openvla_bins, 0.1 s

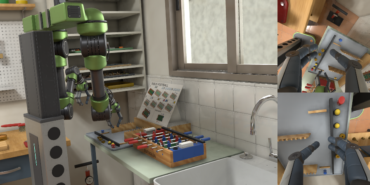R -156 216 2039, 7 99 12, -87 12 -47, 22, tips 0 -20 146, 12 19 147, -12 19 147. L -387 72 2188, 7 99 13, 65 -15 74, 32, tips 0 25 145, 12 -24 147, -12 -24 147. Base. Camera 589, -7 -99 -13

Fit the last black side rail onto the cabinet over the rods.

119 137 135 129 128 128 45 128 128 128 128 128 128 128 128 128 128 128 128 128 128 128 63 128 128 128 128 128 128 128 128 128 128 128 128
